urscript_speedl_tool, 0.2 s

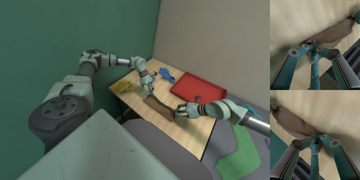R 279 549 272, -40 83 38, 44 54 -71, 1, tips 0 -2 147, 5 7 148, -13 7 144. L 121 544 423, 40 83 -38, 70 -55 -46, 0, tips 0 4 147, 6 -8 147, -7 -5 142. Base. Camera 598, 0 77 64, 100 0 0

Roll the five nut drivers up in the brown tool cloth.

speedl(in_tool([-0.004, 0.001, 0.000, -0.01, 0.01, -0.70]), a=5) # right
rq_move(251) # right
set_thumb([0.000, 0.000, 0.000]) # right
set_index([0.000, 0.000, 0.000]) # right
set_middle([0.000, 0.000, 0.000]) # right
speedl(in_tool([-0.008, -0.004, 0.001, 0.00, 0.02, 0.64]), a=5) # left
rq_move(255) # left
set_thumb([0.000, 0.000, 0.000]) # left
set_index([0.000, 0.000, 0.000]) # left
set_middle([0.000, 0.000, 0.000]) # left
set_base([0.000, 0.000, 0.00])
